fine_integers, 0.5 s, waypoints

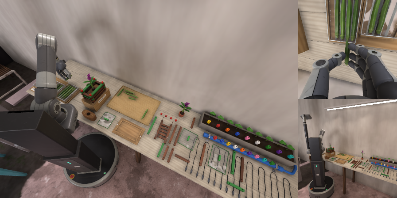R 618 125 134, -11 -17 -98, 50 84 -20, 8, tips 0 -17 177, 30 11 179, 0 14 178, -30 14 178. Base. Camera -421 -517 1139, 57 -11 -81, -10 -99 6
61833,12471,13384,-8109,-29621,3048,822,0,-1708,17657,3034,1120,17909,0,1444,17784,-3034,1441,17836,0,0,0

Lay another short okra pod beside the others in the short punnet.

60747,30212,10275,-7983,-29424,3974,0,0,-1060,17443,3034,640,17688,0,1195,17677,-3034,1065,17642,-3,-1,-4
